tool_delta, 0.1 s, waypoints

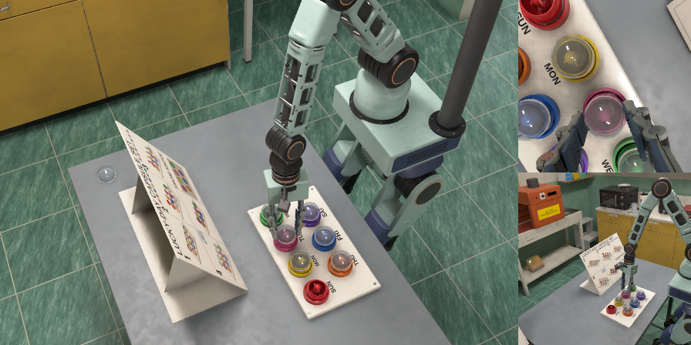R 63 1290 858, 3 99 -13, -98 1 -18, 46. Base. Camera 2160, 0 78 62, 100 0 0

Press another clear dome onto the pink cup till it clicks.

R499498511500501501489 B500500500
